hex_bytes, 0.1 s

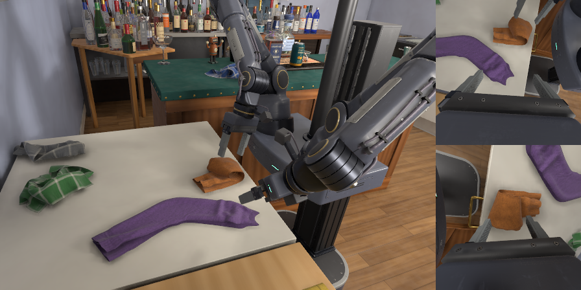R 62 444 749, -23 95 -19, -72 -30 -63, 77. L 128 413 522, -33 74 58, 87 0 50, 110. Base. Camera 1301, 2 49 87, 100 -4 0

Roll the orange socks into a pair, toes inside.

8017A58407B28118023F5800800800800800800000800800800
